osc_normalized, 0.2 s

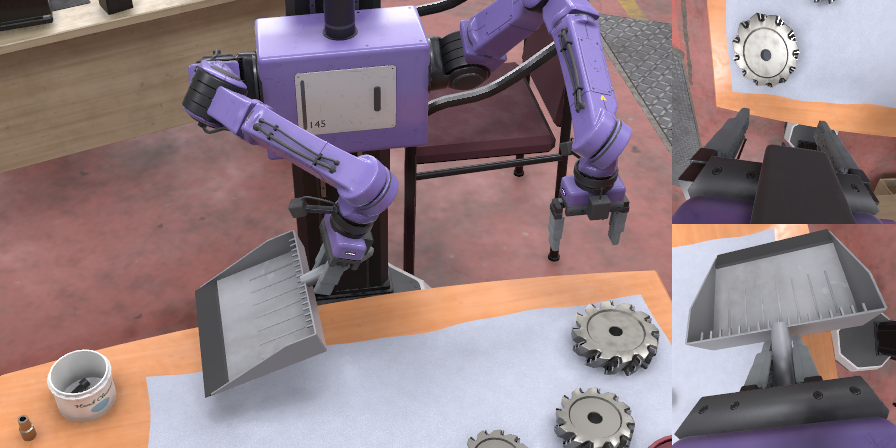R 572 -94 926, -1 -38 -93, -100 -7 4, 26. L 541 361 931, 0 0 -100, 0 -100 0, 94. Camera 1715 -152 2031, -76 6 -65, 11 99 -4

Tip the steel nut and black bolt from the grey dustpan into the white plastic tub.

[-0.001, 0.177, -0.221, -0.142, -0.039, 0.063, 0.65, 0.000, 0.000, 0.000, 0.000, 0.000, 0.000, -1.00]
